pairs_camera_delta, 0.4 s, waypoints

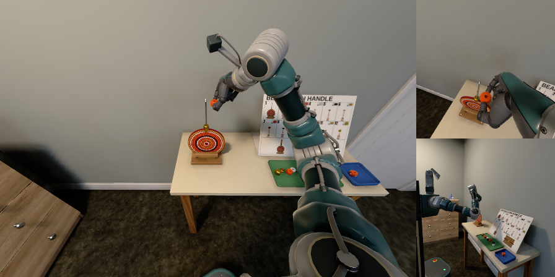R 20 -110 476, -42 66 62, 3 -67 74, 12, tips 18 28 107, 18 64 108, 7 45 63, -10 43 56, -22 42 51. Base. Head -25 42. Camera 555, 0 -74 -67

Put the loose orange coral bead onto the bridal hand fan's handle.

position x=-29 y=-41 z=+27 rotation rx=+0.4 ry=+0.5 rz=+0.0 grip=-12 thumb thumb_x=-1 thumb_y=+4 thumb_z=-1 index index_x=+0 index_y=-6 index_z=-2 middle middle_x=+0 middle_y=+0 middle_z=+1 ring ring_x=+0 ring_y=-1 ring_z=+0 little little_x=+1 little_y=+0 little_z=+0 | base forward=+0 left=+0 turn_left=+0.0 | head pan=+0.1 tilt=+0.0
